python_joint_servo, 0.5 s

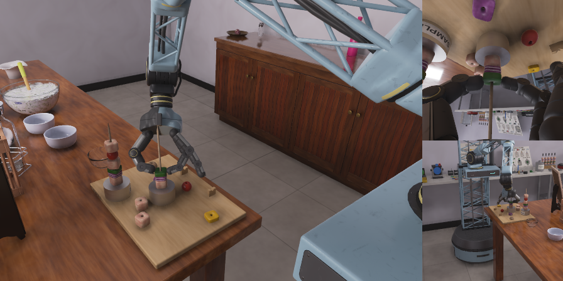R joints -30 56 -32 93 47 77 100, 648 188 102, -47 31 -83, -56 -83 1, 28, tips 0 -27 156, 30 108 169, 0 24 161, -30 107 169. Torso joints 507. Camera 0 510 594, 70 -53 -48, -59 -81 2
arm.servo_j([-0.521, 0.981, -0.560, 1.615, 0.826, 1.339, 1.741])
arm.gripper.move(0.028)
arm.move_thumb(0.000, -0.027, 0.156)
arm.move_index(0.030, 0.108, 0.169)
arm.move_middle(0.000, 0.024, 0.161)
arm.move_ring(-0.030, 0.107, 0.169)
torso.move(0.507)

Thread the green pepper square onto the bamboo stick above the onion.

arm.servo_j([-0.503, 0.992, -0.568, 1.567, 0.806, 1.365, 1.748])
arm.gripper.move(0.048)
arm.move_thumb(0.000, -0.037, 0.157)
arm.move_index(0.030, 0.119, 0.161)
arm.move_middle(0.000, 0.033, 0.160)
arm.move_ring(-0.030, 0.118, 0.162)
